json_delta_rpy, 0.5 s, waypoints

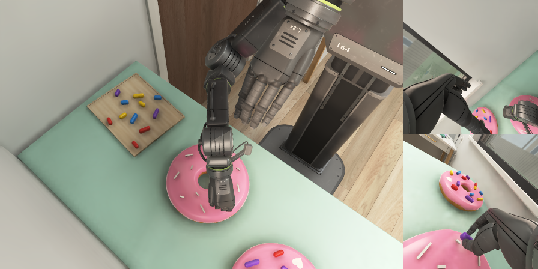R 556 -85 886, 0 0 -100, 68 73 0, 2, tips 13 29 104, 14 50 105, 5 38 53, -9 36 47, -18 35 43. L 515 -90 1325, 0 0 -100, -100 0 0, 81, tips 13 10 103, 18 -89 104, 3 -90 105, -11 -90 102, -24 -88 86. Base. Camera 783 14 1683, -38 -31 -87, -63 77 1

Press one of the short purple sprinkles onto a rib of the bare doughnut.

{"right": {"position": {"x": -5.6, "y": 0.7, "z": -13.8}, "rotation": {"roll": -0.3, "pitch": -0.3, "yaw": -1.0}, "grip": 0.01, "thumb": {"thumb_x": 1.4, "thumb_y": 10.7, "thumb_z": -3.8}, "index": {"index_x": 1.5, "index_y": -10.3, "index_z": -3.6}, "middle": {"middle_x": 0.0, "middle_y": 0.0, "middle_z": -0.1}, "ring": {"ring_x": -0.2, "ring_y": 0.3, "ring_z": -0.1}, "little": {"little_x": 0.3, "little_y": 0.0, "little_z": 0.0}}, "left": {"position": {"x": 0.2, "y": 0.2, "z": -0.1}, "rotation": {"roll": 0.0, "pitch": 0.1, "yaw": 0.0}}, "base": {"forward": -0.2, "left": -0.2, "turn_left": 0.0}}
